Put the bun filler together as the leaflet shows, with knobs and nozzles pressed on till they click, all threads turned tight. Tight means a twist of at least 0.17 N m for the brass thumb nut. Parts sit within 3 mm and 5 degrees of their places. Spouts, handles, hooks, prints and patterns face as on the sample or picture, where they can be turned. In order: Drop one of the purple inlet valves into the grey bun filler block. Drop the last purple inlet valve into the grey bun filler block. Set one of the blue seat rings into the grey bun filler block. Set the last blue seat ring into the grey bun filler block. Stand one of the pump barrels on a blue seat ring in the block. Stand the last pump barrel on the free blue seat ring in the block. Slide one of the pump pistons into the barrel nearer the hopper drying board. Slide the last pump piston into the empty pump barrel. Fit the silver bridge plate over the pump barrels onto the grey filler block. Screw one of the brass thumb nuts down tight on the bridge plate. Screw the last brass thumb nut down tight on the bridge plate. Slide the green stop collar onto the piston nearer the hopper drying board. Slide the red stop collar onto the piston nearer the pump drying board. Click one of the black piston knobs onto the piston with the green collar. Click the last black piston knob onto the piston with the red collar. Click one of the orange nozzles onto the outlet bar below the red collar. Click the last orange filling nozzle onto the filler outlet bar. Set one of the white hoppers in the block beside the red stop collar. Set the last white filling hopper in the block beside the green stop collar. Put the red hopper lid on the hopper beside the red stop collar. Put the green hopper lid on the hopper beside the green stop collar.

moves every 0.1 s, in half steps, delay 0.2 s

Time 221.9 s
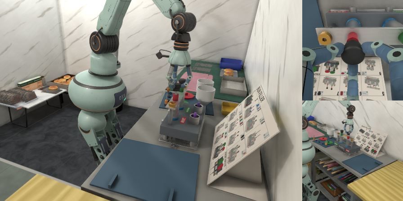C524 R531572457500600499576501565030t500477645i520512646m480512645e476462505

R500522500
R500526500
R500532500i466480475m532481477
R500532500502500501500
hold
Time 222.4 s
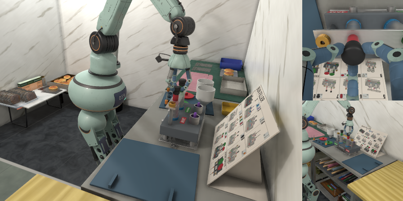C524 R531575457501600499576500565030t500478645i520512645m480512645e477463504

hold
R500520500
R500510500
R500506500
R500502500t500520490i473484484m525485485
R500500500t500507497i490494496m509495496
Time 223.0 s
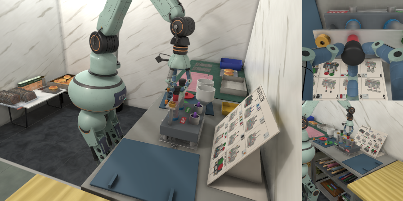C524 R531574457500600499576500565030t500478645i520512645m480512645e477463504

R500498500t500499500i501500500m499500500
R500496500t500497500i502502500m498501500
R500492500t500496500i504502500m496502500
R500486500t500492500i507504500m493504500
R500478500t500501502i499499501m501500502
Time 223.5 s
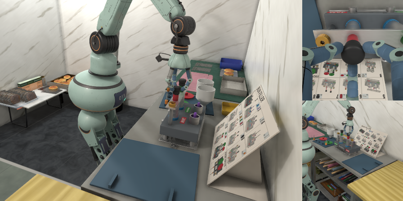C524 R531573457500600500576500565036t500474645i523514646m477513645e477462504

R500468500t500509498i487492495m512493496
R500460500t500502501i497498501m502499501
R500462500t500502499i497498499m503498499
R500470500t500511496i488493494m512493494
R500484500t500499501i501500501m499501501
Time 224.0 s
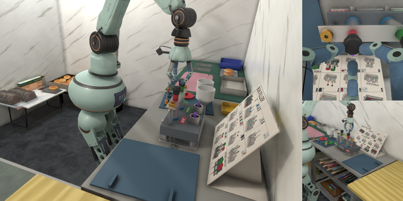C524 R531565457500600500576500565032t500475646i520512645m479512645e473460507

R500496500t500505498i493495497m507496497
Rt500493503i508504504m492504504
hold
Ri507504503
B500503500
